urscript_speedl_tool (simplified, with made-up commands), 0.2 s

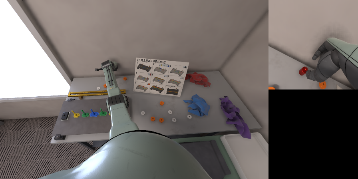R -203 739 761, 1 99 12, 4 -12 99, 27, tips 19 24 148, 19 88 150, 8 52 90, -13 48 79. Base. Head 10 53. Camera 828, 0 80 61, 100 0 0

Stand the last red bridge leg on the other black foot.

speedl(in_tool([-0.001, -0.003, 0.023, 0.00, 0.00, 0.00]), a=5)
rq_move(196)
set_thumb([0.000, 0.000, 0.000])
set_index([0.000, 0.000, 0.000])
set_middle([0.000, 0.000, 0.000])
set_ring([0.000, 0.000, 0.000])
set_base([0.000, 0.000, 0.00])
set_head([0.00, 0.00])
